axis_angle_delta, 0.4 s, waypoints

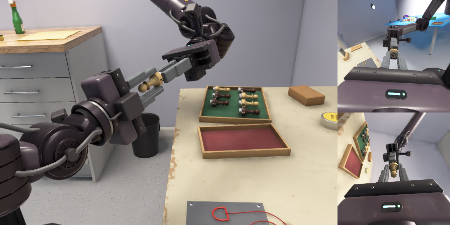R 444 284 193, -18 97 13, -23 -17 96, 26. L 440 313 196, 14 -98 -13, -96 -10 -28, 19. Camera 803 -10 350, -67 61 -43, 69 72 -5

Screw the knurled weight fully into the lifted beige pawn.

right position: 0.0 0.0 -0.1; rotation: -0.56 0.20 -0.80 0.2; gripper: 0.0
left position: 0.0 -0.1 0.0; rotation: 0.08 -0.99 -0.11 0.6; gripper: 3.1
